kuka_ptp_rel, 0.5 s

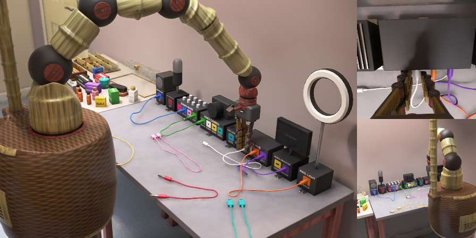R joints 16 43 35 61 0 40 -14, 687 -192 856, 0 0 -100, -4 -100 0, 19. Torso joints 328. Base. Camera -467 -1245 1697, 56 71 -43, 78 -62 0

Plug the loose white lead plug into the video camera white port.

PTP_REL {A1 0.25, A2 -7.41, A3 1.20, A4 5.71, A5 0.02, A6 0.50, A7 -1.27}
GRIP(50.1)
